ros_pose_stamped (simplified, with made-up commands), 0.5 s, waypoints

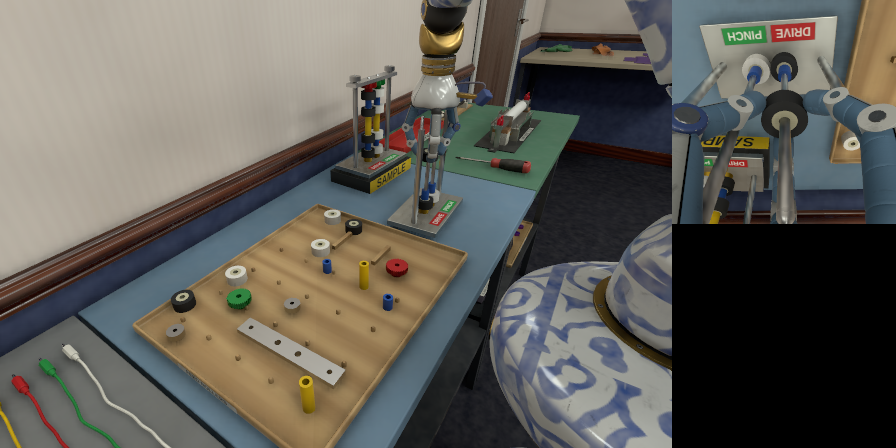R 458 -265 936, 0 0 -100, 52 85 0, 34, tips 0 -24 147, 22 13 147, -22 12 147. Base. Camera 184 442 1220, 50 -69 -52, -82 -57 -4
pose: {position: {x: 0.4584, y: -0.2647, z: 0.9361}, orientation: {x: 0.272, y: 0.962, z: 0.000, w: 0.000}}
gripper: {position: 0.0342}
thumb: {thumb_x: 0.0000, thumb_y: -0.0244, thumb_z: 0.1466}
index: {index_x: 0.0220, index_y: 0.0127, index_z: 0.1469}
middle: {middle_x: -0.0223, middle_y: 0.0123, middle_z: 0.1469}
base: {forward: 0.0000, left: 0.0000, turn_left: 0.000}

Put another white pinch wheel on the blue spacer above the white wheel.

pose: {position: {x: 0.4621, y: -0.2574, z: 1.0305}, orientation: {x: 0.268, y: 0.963, z: 0.001, w: -0.002}}
gripper: {position: 0.0468}
thumb: {thumb_x: 0.0000, thumb_y: -0.0306, thumb_z: 0.1466}
index: {index_x: 0.0268, index_y: 0.0159, index_z: 0.1469}
middle: {middle_x: -0.0268, middle_y: 0.0156, middle_z: 0.1469}
base: {forward: -0.0001, left: -0.0001, turn_left: 0.000}
